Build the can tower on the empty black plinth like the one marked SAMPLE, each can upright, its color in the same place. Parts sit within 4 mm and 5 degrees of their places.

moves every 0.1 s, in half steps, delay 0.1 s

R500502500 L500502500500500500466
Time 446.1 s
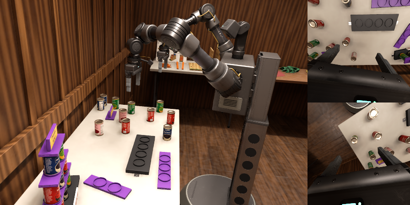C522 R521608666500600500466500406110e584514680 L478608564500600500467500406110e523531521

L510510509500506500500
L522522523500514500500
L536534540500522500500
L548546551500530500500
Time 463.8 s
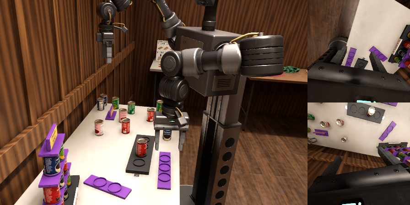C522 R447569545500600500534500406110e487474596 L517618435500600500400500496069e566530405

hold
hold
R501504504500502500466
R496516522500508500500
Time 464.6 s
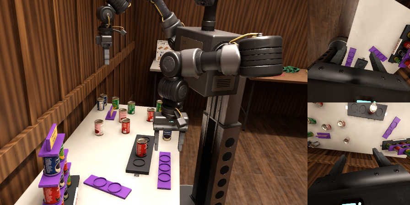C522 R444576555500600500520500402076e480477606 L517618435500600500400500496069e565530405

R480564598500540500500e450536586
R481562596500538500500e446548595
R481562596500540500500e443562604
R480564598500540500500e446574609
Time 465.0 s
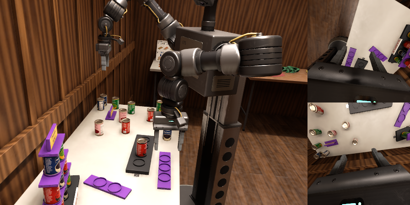C522 R440588575500600500493500400076e468487626 L517618435500600500400500496069e566530405

R480566600502540501500e454584610
R480564598502538501500e463590606
R482564599500538500500e474594605
R483562597500540500500e485596602
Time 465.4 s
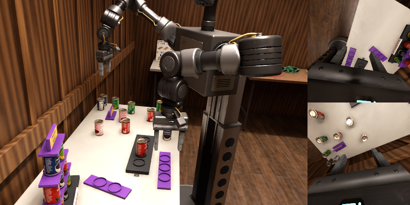C522 R436601595500600500465500406076e460505648 L517618435500600500400500496069e566530405

R483564597500540500500e495596596
R481564596502538501500e505580583
R481562596502538501500e515562571
R481562596502540501500e521552564
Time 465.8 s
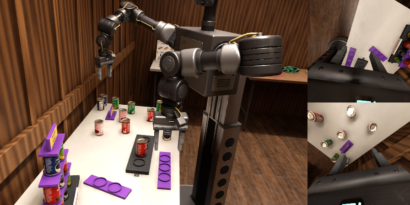C522 R431613615500600500441500419076e460522665 L517618435500600500400500496069e565530405

R481564596500540500500e524560563
R481564596500538500500e527556560
R480564598499538502500e527552551
R480564598501540502500e526558547
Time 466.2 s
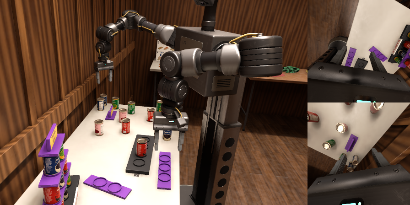C522 R427626635501600500421500439076e465534677 L517618435500600500400500496069e566530405

R481562596502540501500
R483562597500540500500
R481562596499538502500e523544529
R481564596502538501500e516544523
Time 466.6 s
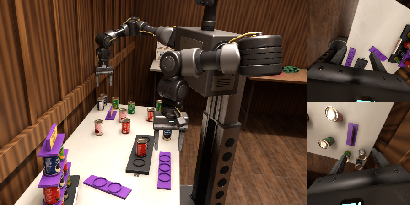C522 R423638655501600500407500464076e470544685 L517618435500600500400500496069e565530405

R480564598502540501500e507538510
R480564598500540500500
R481562596499538502500
R480560592501538502500
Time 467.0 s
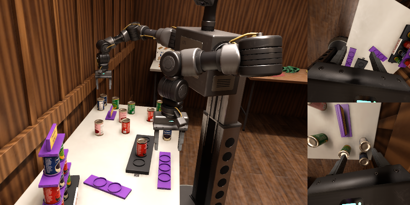C522 R419651675501600500400501491076e470552685 L517618435500600500400500496069e566530405

R481558588501536502500
R483550572500530500500
R488536555500522500500
R492520527501512502500
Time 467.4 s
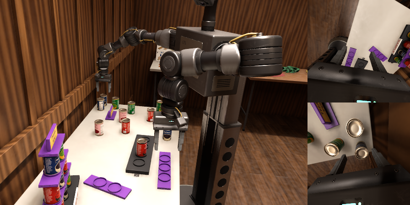C522 R415662691501600500401501514076e467560681 L517618435500600500400500496069e566530405

hold
hold
R500500500500500500500
hold
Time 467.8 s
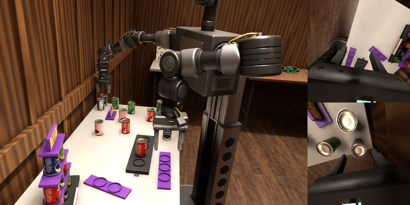C522 R415663694500600500402499518076e467561681 L517618435500600500400500496069e565530405

hold
hold
hold
R501502498
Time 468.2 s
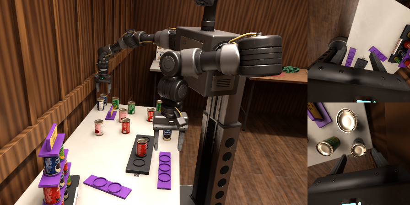C522 R415664694500600500402500518076e467561681 L517618435500600500400500496069e565530405

hold
R499504498
hold
hold
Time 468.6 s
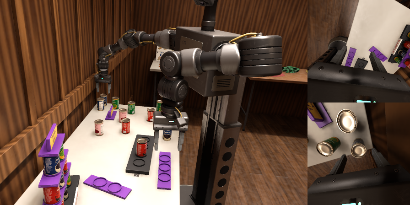C522 R415664694500600500402500518076e467561681 L517618435500600500400500496069e565530405

hold
R500520500
R501540498
R501558498
R500562500
